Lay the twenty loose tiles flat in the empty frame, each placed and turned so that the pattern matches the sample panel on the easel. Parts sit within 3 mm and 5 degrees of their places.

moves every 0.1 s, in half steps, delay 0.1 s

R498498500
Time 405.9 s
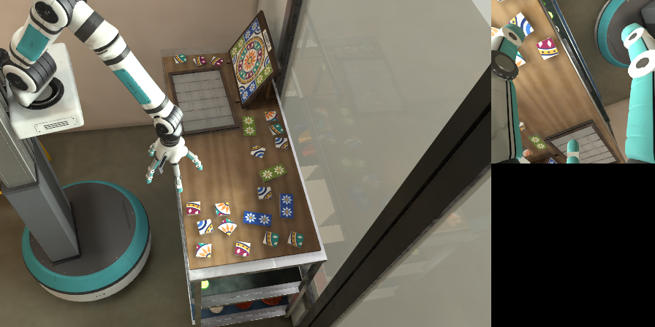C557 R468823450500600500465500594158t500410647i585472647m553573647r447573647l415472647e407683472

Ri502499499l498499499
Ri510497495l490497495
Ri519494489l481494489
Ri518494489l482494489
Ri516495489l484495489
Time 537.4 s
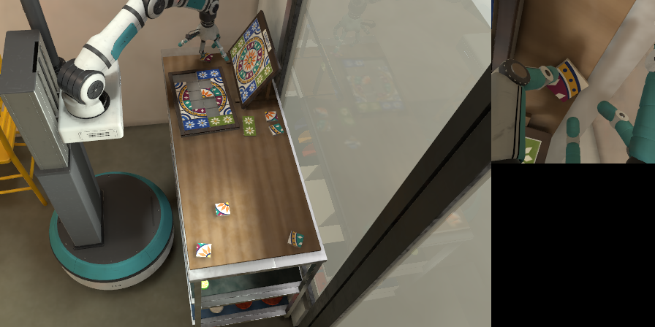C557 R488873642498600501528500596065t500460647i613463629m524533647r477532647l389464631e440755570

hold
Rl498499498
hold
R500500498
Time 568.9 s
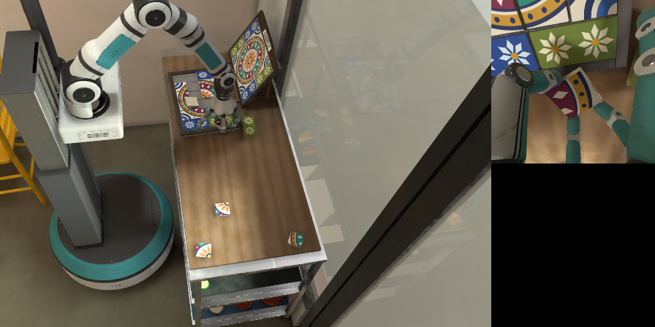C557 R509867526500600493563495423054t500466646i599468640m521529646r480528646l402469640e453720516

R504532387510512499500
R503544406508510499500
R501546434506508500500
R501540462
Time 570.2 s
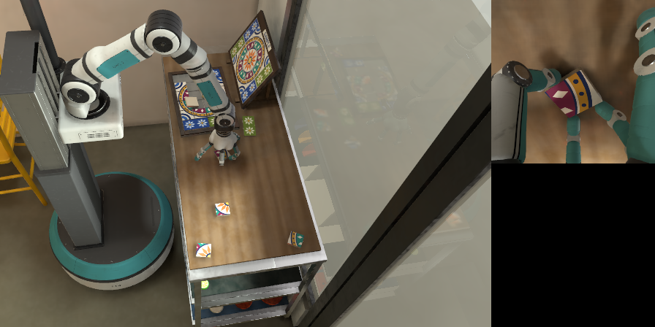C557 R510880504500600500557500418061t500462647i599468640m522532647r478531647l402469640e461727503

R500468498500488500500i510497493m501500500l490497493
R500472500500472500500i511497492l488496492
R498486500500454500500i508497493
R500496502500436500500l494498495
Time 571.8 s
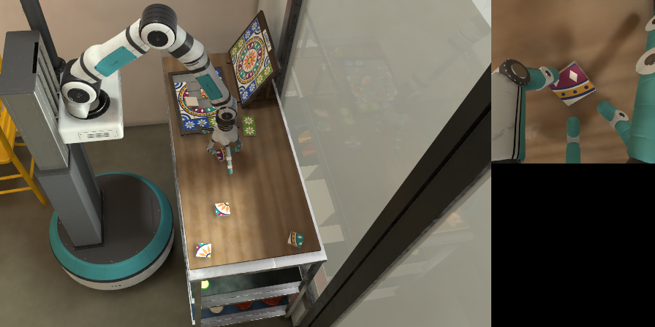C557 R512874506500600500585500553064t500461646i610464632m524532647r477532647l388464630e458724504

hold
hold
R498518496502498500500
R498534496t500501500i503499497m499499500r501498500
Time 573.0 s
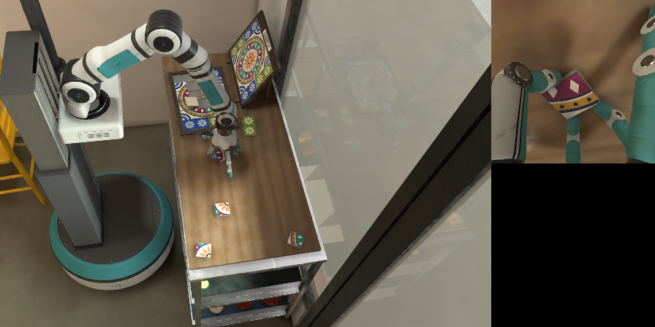C557 R512881505500600501584500554054t500465646i605466636m521529646r480528646l393465634e462729503

R498488498l506502505
R498470500i501500499m499497500r502496499l505502504
R499454508500502500500
R498448526500504498500
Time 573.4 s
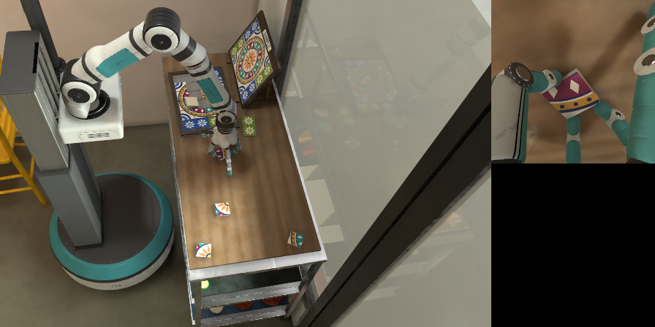C557 R511875506500600501584500554054t500465646i606466636m521529647r480528646l399467639e459725504

R498450552500508498500i498501502m499497499r501497499l501500500
R496460583502512498500
R496472607502514498500
R495484621504516496500i500499499l501500500
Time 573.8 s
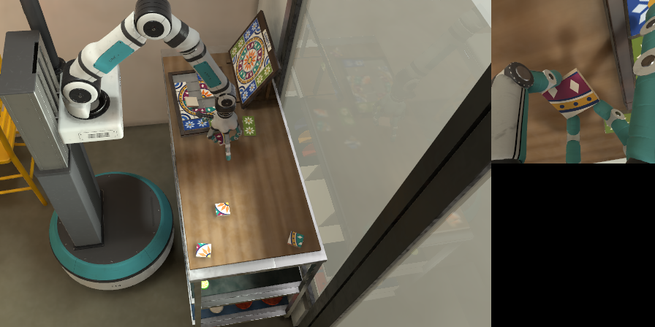C557 R511867523502600501588498547054t500465646i604467637m521528647r480528646l400468639e453720512

R495492627504516496500
R493496629504518496500
R495502629504518496500
R495510627504518496500
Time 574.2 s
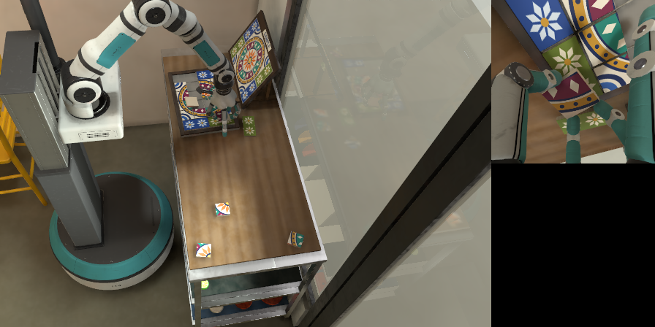C557 R510866550505600502594494535054t500465646i601467639m521528647r480528646l401468639e451721526

R494518613504516496500
R495524593504512496500
R497522564504508498500
R498518534502504498500
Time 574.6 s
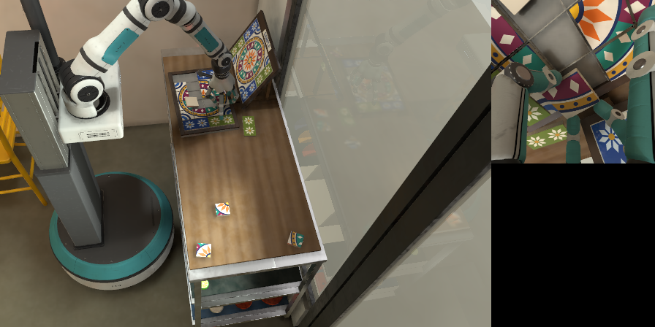C557 R509871571508600502596492526054t500465646i601467639m521528647r480528646l401468639e451728537

R499510512
R498504502
R498500500502500500500
R498498498
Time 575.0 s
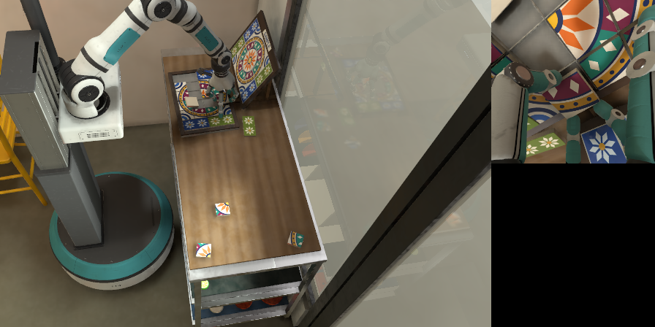C557 R509873573508600503596491525054t500465646i601467639m521528647r480528646l401468639e452729538

hold
R498502498
R498510498502500500500m500497499r500496499
R498514496t500502500i503499498m500498500r500498500
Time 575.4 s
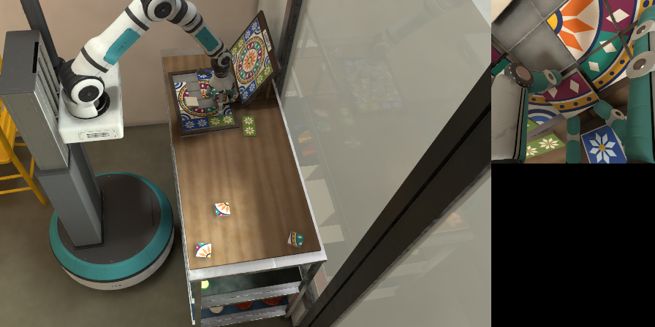C557 R509874573508600503596491525054t500465646i601467639m521528647r480528646l401468639e452730538

R498512496t500501500i501500500m499500500r501500500
R498506498t500499500m500501500r500501500
Rm501501500
Ri499500501m501501500r499501500
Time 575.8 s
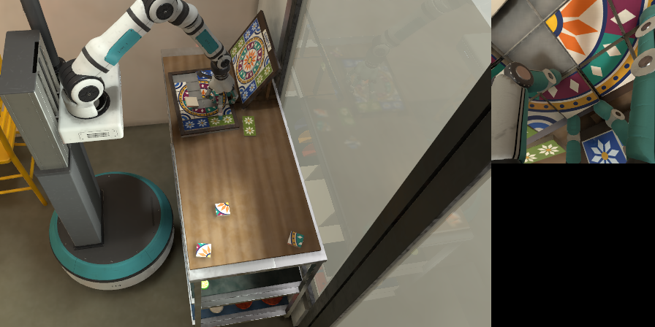C557 R509876573508600504596491525056t500464647i601467639m521529647r480529647l400468639e453731539

Rt500499500i499500500m501501500r499501500
Rt500497500m502503500r497503500
Rr498503500
Ri503499498
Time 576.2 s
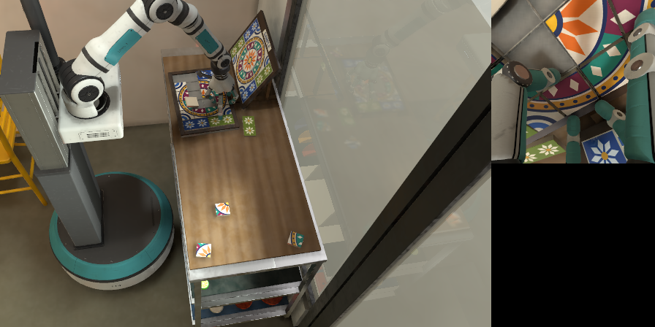C557 R509876573508600504596491525061t500461647i597468642m523531647r478531647l400468639e453731539

hold
Ri505498497l501500501
R498492498i503499498
R498480498i501500499
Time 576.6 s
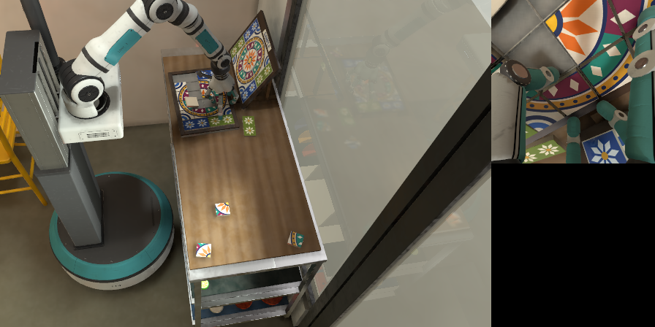C557 R509876573508600504596491525063t500461647i601467639m523532647r477532647l401468639e453730539

R488468497500500502500i502500498l498499499
R471464494499500508500i507498495r499500500l492498495
R447468490497498516500t500499500i509497493l490497493
R419476484494498525500i509497493l491497493
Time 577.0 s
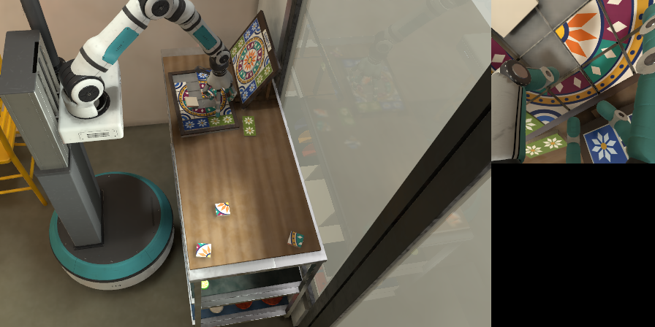C557 R503869572502600502597497525063t500461647i606465635m523532647r477532647l394466635e449725537

R403484483492498529500l494498494
R401496483492498531500i503499497l496499496
R417504486494498527500
R443506490495500518500i503499497l498499498
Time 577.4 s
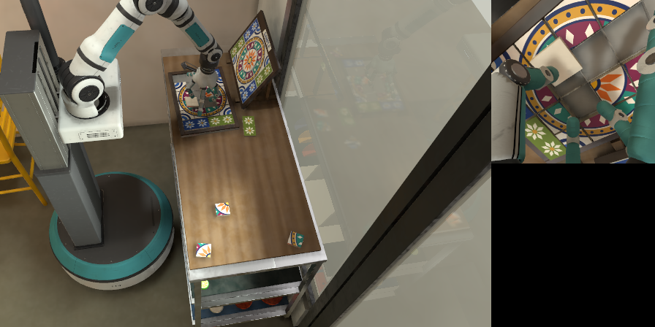C557 R483868569483598497595517526064t500460647i610464632m523532647r477532647l388464630e446723537

R469504492499500510500
R488502495500500506500
hold
hold
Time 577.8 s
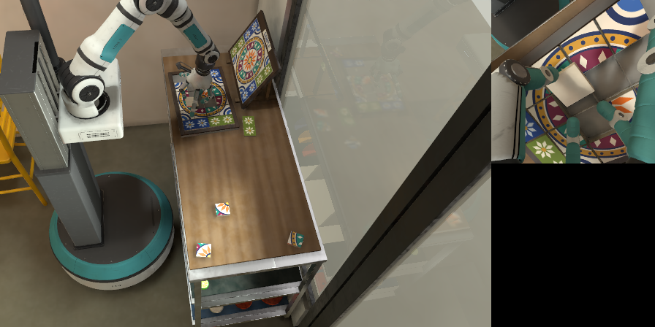C557 R479869568478597496594523526064t500460647i611464631m523532647r477532647l388463629e446723538

R498498498
R496506496
R492524497504500498500
R492534495t500504500m498497500r502497500
R492528495t500506500m497495500r503496500
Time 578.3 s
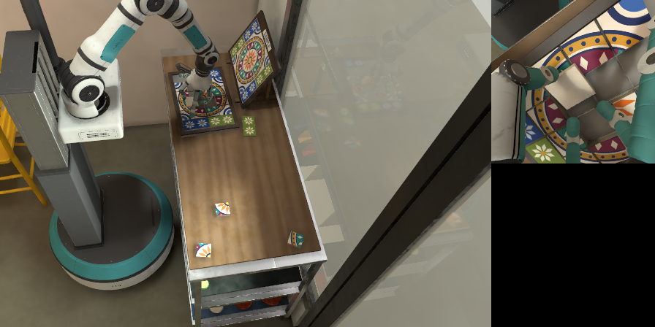C557 R478873568478598497594522526064t500460647i611464631m523532647r477532647l388463629e448725539

R494516496r503496500
Rt500502499i501500499m499498499r501498499
Rt500504498i499501501m497497498r502497498l502501503
Ri497501503l504502504
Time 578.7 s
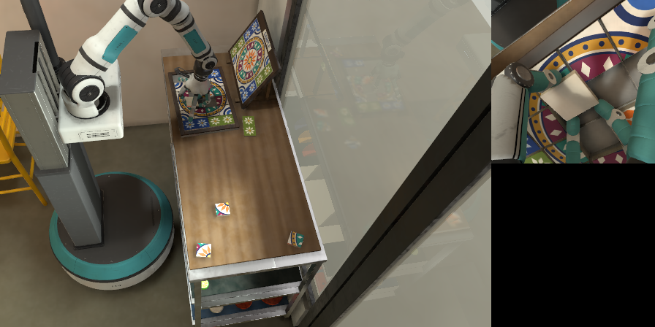C557 R477876567478598498594521527056t500464647i611464631m522529647r479529647l388463629e448726539

Rt500504499i497501503m497496499r502497499l506502505
R500494498i497501502l506502505
R502486498i497501502l506502505
R502480498i498501502l506502504
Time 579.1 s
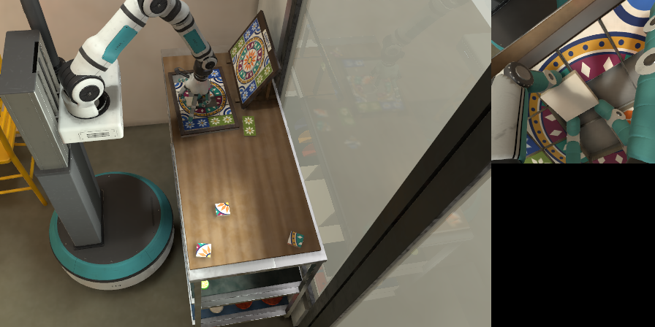C557 R477876567478598498594521527055t500465646i607465635m522528647r480529646l393465634e448726539

R500478498t500504499i495502503m498497499l506502504
R501476492502494500500
R507474481502486498500i498501502l503501502
R511476465502472496500i497501502r501497500
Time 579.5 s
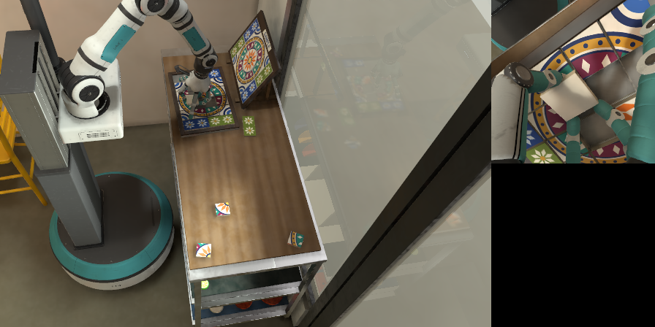C557 R478871567479598498593521530054t500465646i601468639m521528647r480528646l400468639e446722537

R516480449502454494500
R521484434501442492500i499500500
R527488424503434490500i499500500
R528492420505430492500
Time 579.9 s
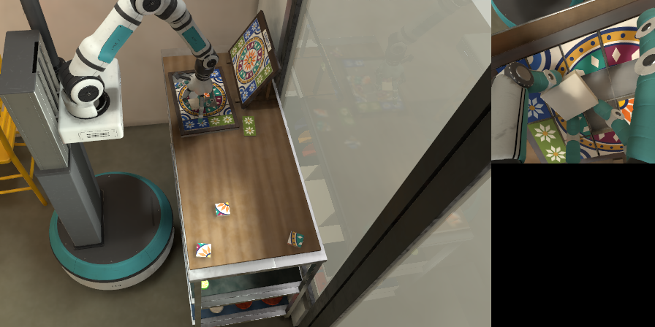C557 R482867555485599493578516560054t500465647i599468640m521528647r480528647l401468640e445718531

R528494420505428492500
R528498420505428492500
R526500418508430493500
R526506418508430495500
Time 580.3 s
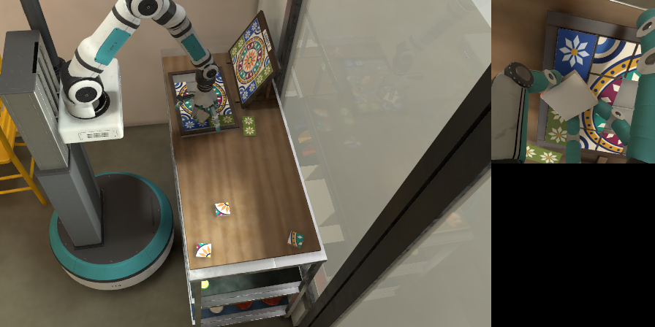C557 R489867538495600493537508592054t500465647i598468640m521528647r480528647l401468640e446716521

R526514422508432495500
R525524428508438495500m499496499r500497499
R520532440506448498500
R515534455504460500500
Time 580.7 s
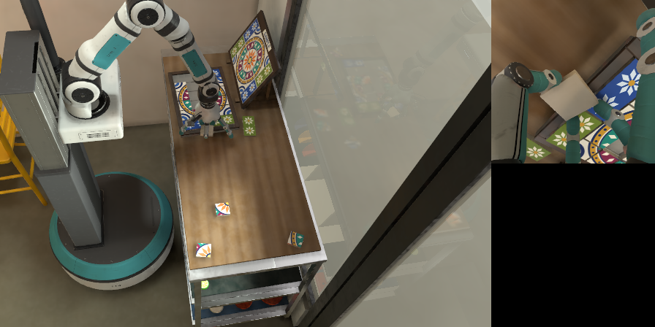C557 R495871523500600498491501600054t500465647i598468640m521528647r479528647l401468640e451718513

R508532473502476500500
R503522488502490498500
R500508496
hold
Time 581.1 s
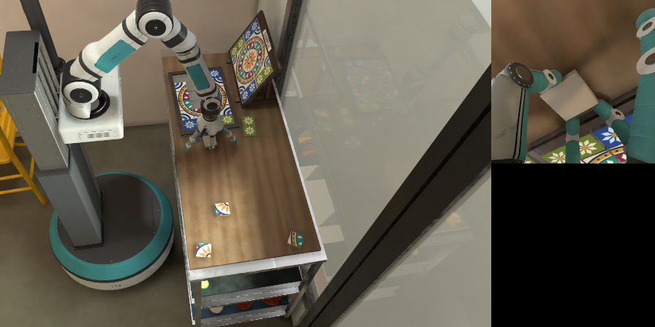C557 R497877518500600500476500597054t500465647i598468640m521528647r479528646l401468640e455722511

R498498498
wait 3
R500498500m500496499r501498499
hold
hold
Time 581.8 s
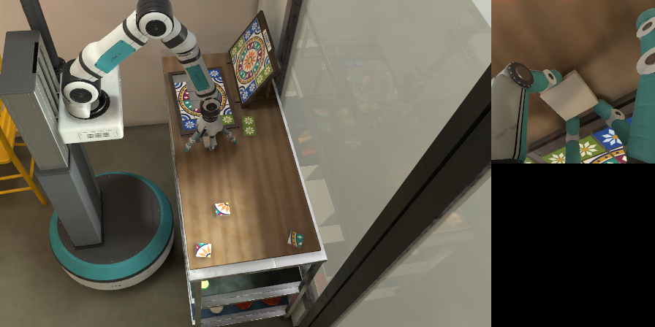C557 R497877518500600500476500597054t500465647i598468640m521528647r479528646l401468640e455722511

hold
R498508498
R498518498t500503499m500497499
R500518498t500501500m500499500r500499500
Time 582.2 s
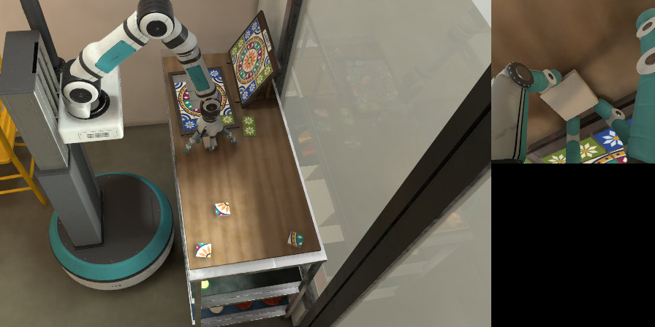C557 R497879518500600500476500597054t500465647i598468640m521528647r480528646l401468640e457723511

R500510498t500499500m500501500r500501500
Rr499501500
Rt500499500m501501500r499501500
Rt500499500m501501500r499501500
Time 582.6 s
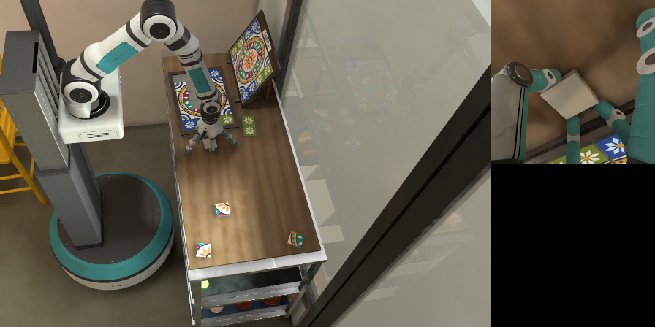C557 R497881518500600500476500597057t500463647i598468640m522529647r479529646l401468640e458724511

R498498498502500502500t500497500m502503500r498503500
R498494496512500503500t500496500
R500490494523500506500m502502500
R499488492529500508500i501500499l499500499
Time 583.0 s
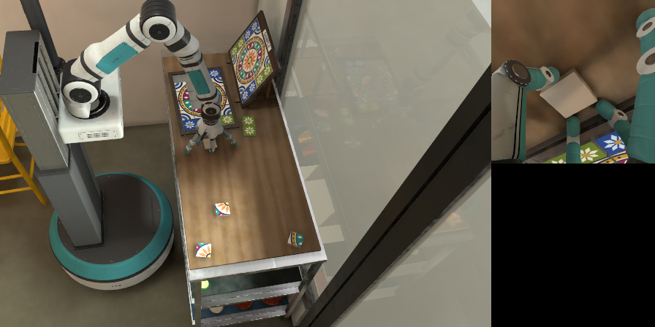C557 R497880518498600506476494597062t500460647i598468640m523531647r478531646l401468640e458724510

R502488494533500508500t500501500i508498495l493498495
R502488496535500507500t500501500i509497494m500501500l491497493
R500490498535500507500i508497494l493497495
R496492506524500504500i506498495r499500500l494498496
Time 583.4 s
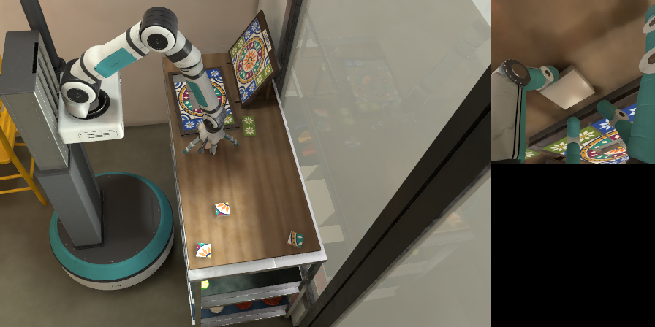C557 R497877518492595532477467592064t500460647i606466635m524532647r477532646l394466634e460726499

R495496516512500501500i505498496l496499497
R494498525l497499497
R492498527
R494498523
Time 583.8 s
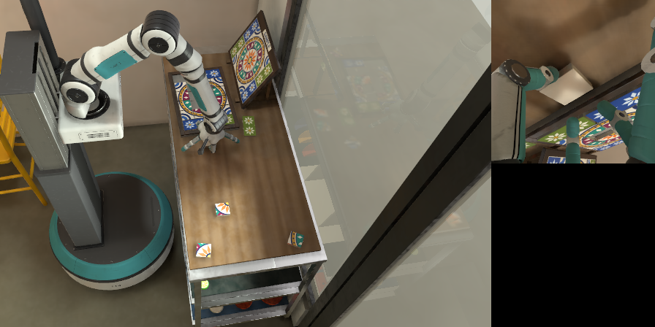C557 R496877523491593536478463590064t500460647i611464631m524532647r476532646l390464631e460726500

R495498516
R495500512
R495500508
R496498504
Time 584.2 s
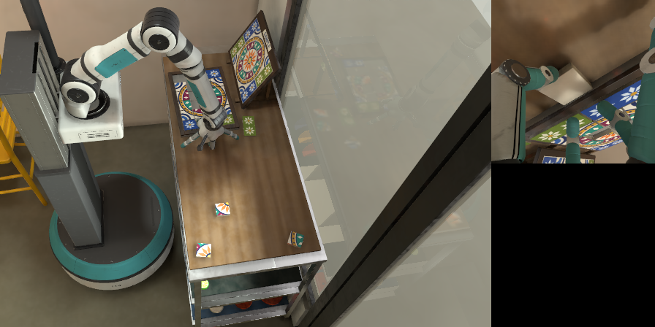C557 R496877525491593536478463590065t500459647i611464631m524532647r476532646l389464630e460726502

hold
Rt500502499
Rt500503499
hold
Rt500504499
hold
R498498500t500505499
R498496500498498500500
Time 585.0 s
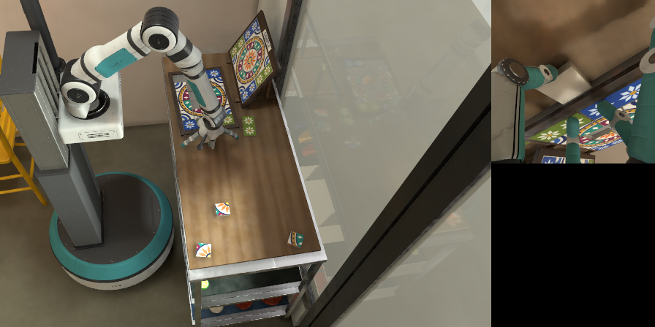C557 R496877526491593536478463590065t500458647i611464631m524532647r476532646l389464630e460725502

R498490502496498498500t500505499
R498486504494500498500t500505499
R496486504492500499500
R496484506492500499500t500506499
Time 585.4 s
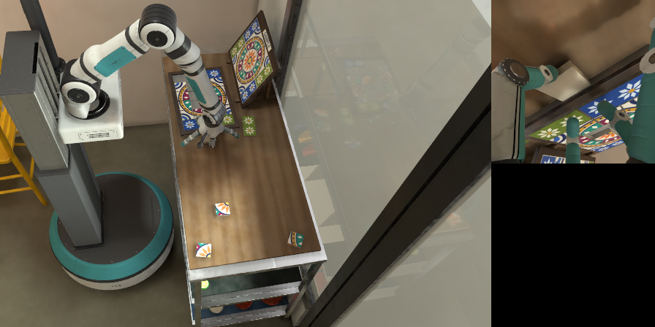C557 R496875526492594533477466591065t500459647i611464631m524532647r476532646l389464630e458724503

R497484508492500497500
R497484508492500497500
R495486510492500499500
R495488512492500499500
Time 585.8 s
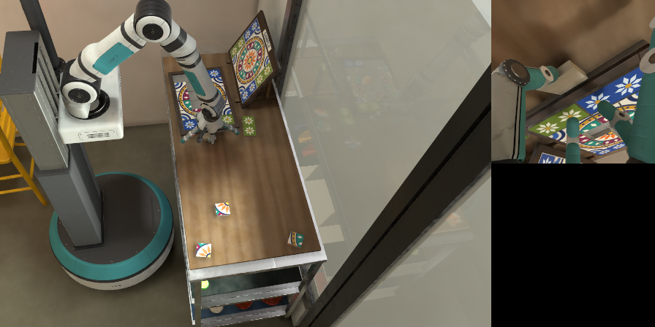C557 R495872527494596527476473593064t500460647i611464631m524532647r476532646l389464630e455720506

R495488514492500499500
R495490514492500499500
R493490517492500499500
R493490517492500497500t500504499
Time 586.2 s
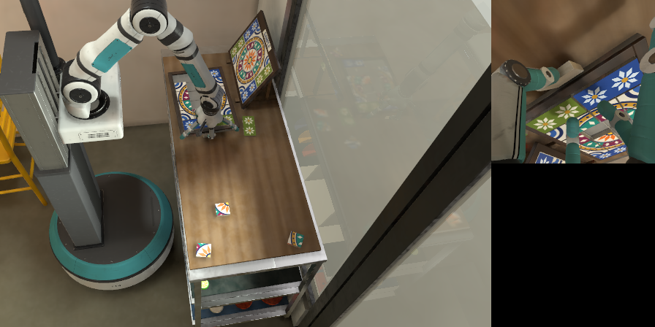C557 R495869530495598519477480595063t500462646i611464631m524532647r476532646l389464630e451717510

R493494517492498497500t500503499
R495496514492500499500
R495496514492500499500t500499500
R495496514494500498500
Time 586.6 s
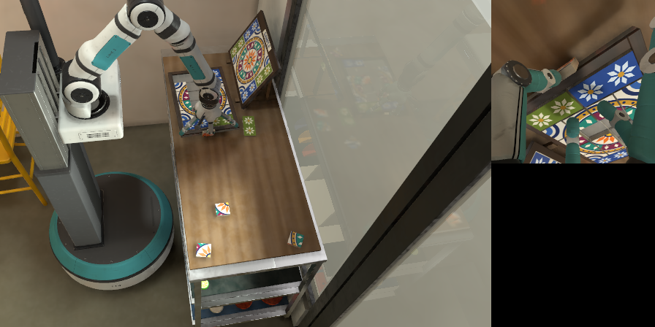C557 R494868533497599513476487596061t500464645i611464631m524532647r476532646l389464630e449716514

R495496514494500498500t500498501
R495496514494500498500t500498501
R495496512494500498500t500498501
R497498508t500498500
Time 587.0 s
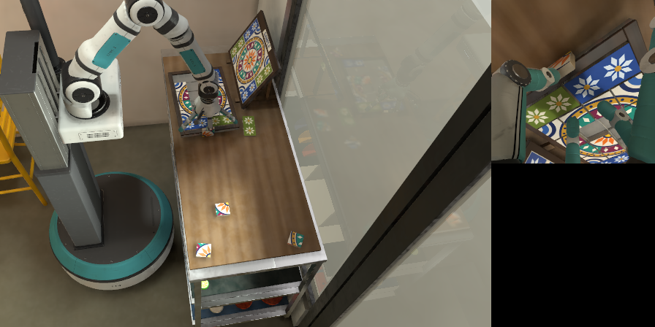C557 R493868537498600508476492597063t500462646i611464631m524532647r476532646l389464630e447716517

R496498504498500500500
Rt500499500i501500499l499500499
hold
hold
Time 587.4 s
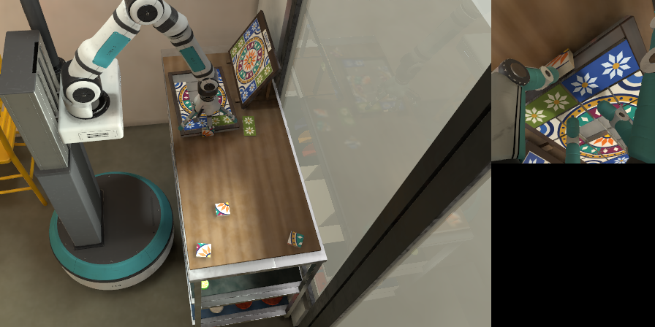C557 R493868537498600507476493597064t500460646i612464630m524532647r476532646l389464630e447716518

R501498488506500502500
R505498480512500501500i501500499
R506508477516500503500
R503520484516500503500
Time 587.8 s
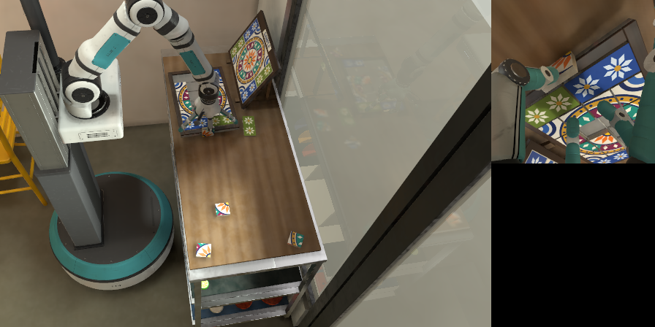C557 R494868535497599512476487596064t500460646i612464630m524532647r476532646l388464629e448716516

R501530492512500503500
R498534498508500501500
R496524504
R496510506
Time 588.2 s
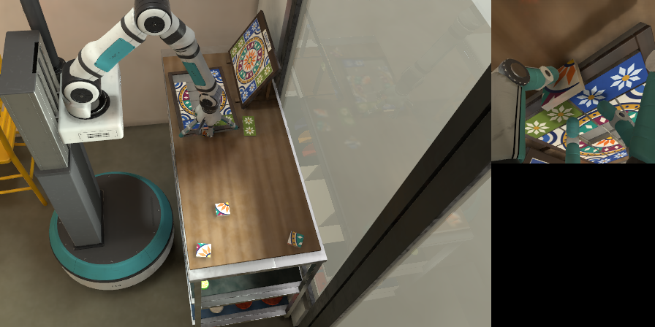C557 R494875534495598520476479595064t500460646i613464629m524532647r476532646l388464629e454721513

R497500508
R496498506
hold
hold
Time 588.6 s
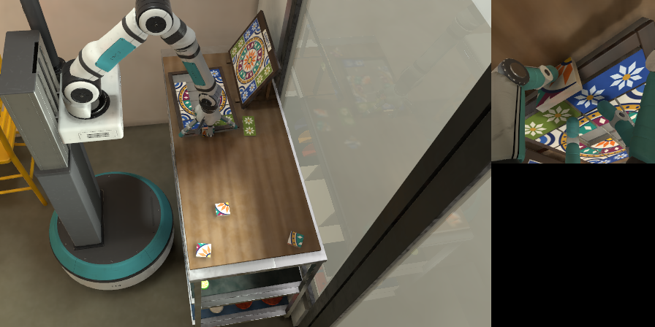C557 R493875536495598520476479595065t500459647i613464629m524532647r476532646l388464629e454721514

R498498500
R498496502t500502500
R496494502
R496494502t500503499
R498494502t500504499
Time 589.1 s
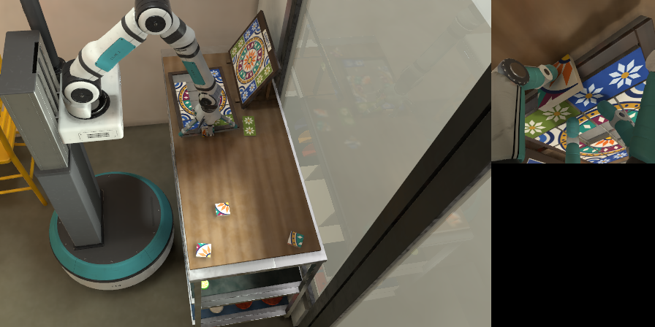C557 R493874536495598520476479595065t500458647i613464629m524532647r476532646l388464629e454721514

R498494502t500504499
R498494502
R498494502t500504499
R496494502
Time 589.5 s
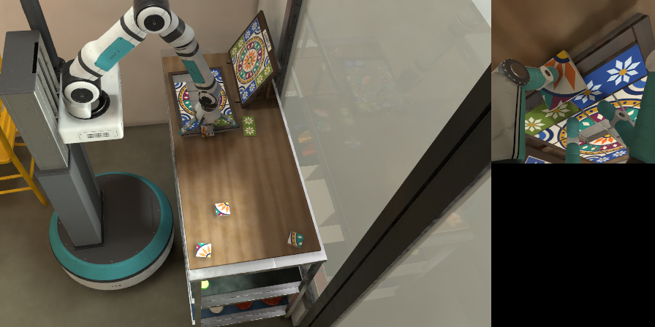C557 R493873537495598520476479595064t500460646i613464629m524532647r476532646l388464629e453720515

R496494502
R498494502t500503500
R498496502
R496498504
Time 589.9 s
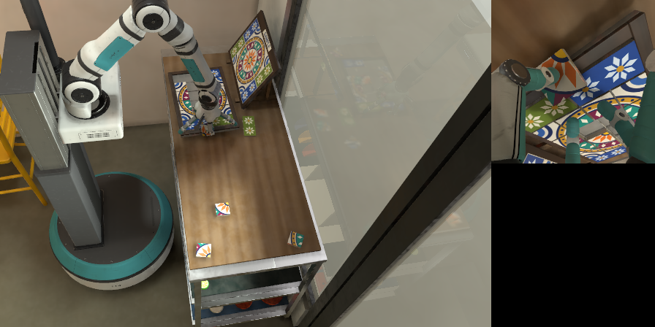C557 R493872538495598520476480595063t500461647i613464629m524532647r476532646l388464629e452719515

R496498506t500501500
R497498508
R497498508
hold
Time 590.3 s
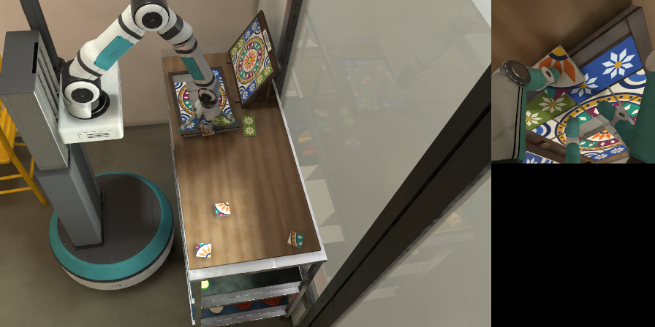C557 R493871539495598520476480595063t500461647i613464629m524532647r476532646l388464629e451719516

hold
R498492500t500501500
R498484496
R502484478t500499500
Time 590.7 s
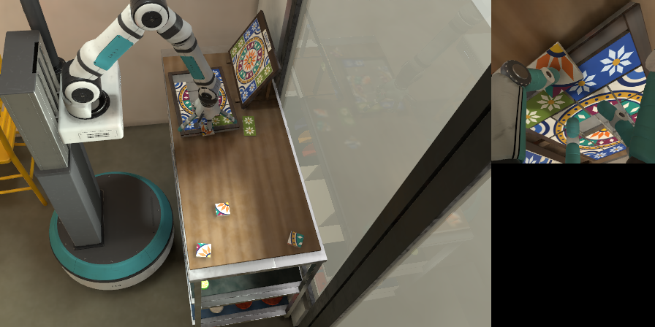C557 R493870540495598520476480595063t500462647i613464629m524532647r476532646l388464629e451718516

R509488459
R511496455502500502500
R507502463t500499500
R502502478
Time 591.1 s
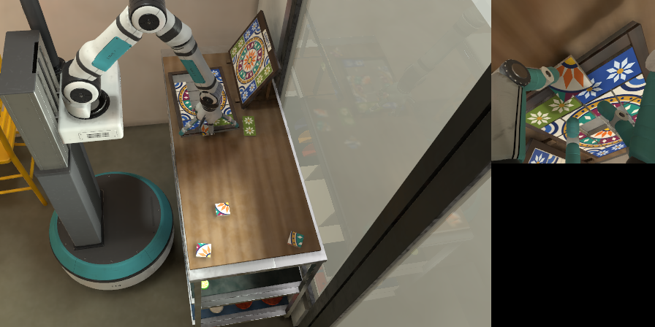C557 R494869532495598521476478595064t500461647i613464629m524532647r476532646l388464629e450717512

hold
hold
hold
R498516504
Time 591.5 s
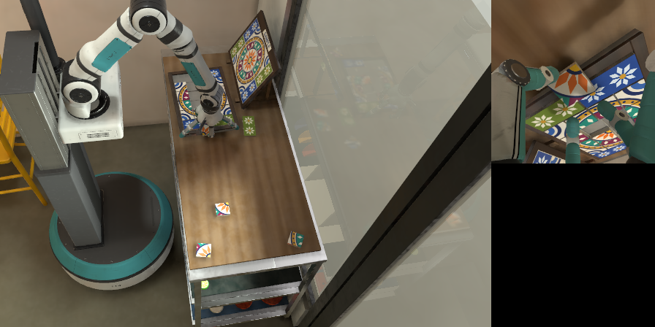C557 R495869531494598521476478595064t500460647i613464629m524532647r476532646l388464629e451718510

R498530506t500502500m498498500r501499500l499499500
R498532506t500505500m496496500r503497500
R498522504t500505500
R496510500t500505500m497496500r503497500
